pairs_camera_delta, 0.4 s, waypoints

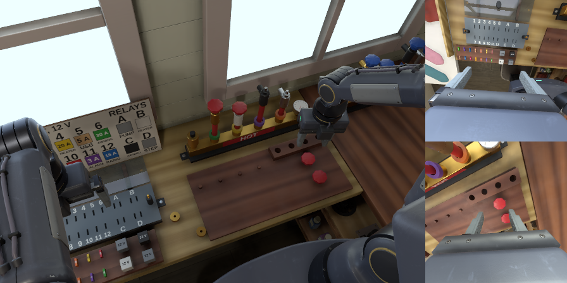R 268 0 918, -1 53 85, 100 -1 2, 56. L -257 128 632, -1 53 85, 94 -29 19, 110. Base. Camera 884, 1 -53 -85

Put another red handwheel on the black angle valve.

R: position x=+10 y=+49 z=+73 rotation rx=+0.0 ry=+0.1 rz=-0.4 | L: position x=+0 y=+0 z=+0 rotation rx=+0.1 ry=+0.0 rz=+0.0 | base forward=+0 left=+0 turn_left=+0.0
